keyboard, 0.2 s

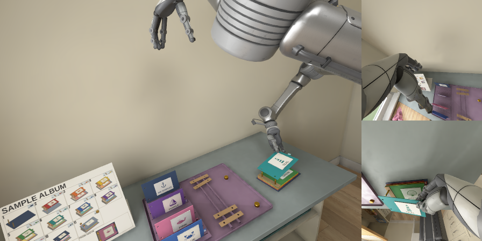R 408 593 789, -17 16 -97, 24 96 12, 0, tips 17 44 134, 25 56 136, 7 58 135, -11 52 131. L -13 -16 620, 0 100 0, 87 0 -49, 104, tips 9 10 133, 25 -112 135, 6 -113 135, -11 -113 131. Base. Camera 690, -7 38 92, 98 18 0

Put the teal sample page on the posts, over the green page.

R> f8 l1
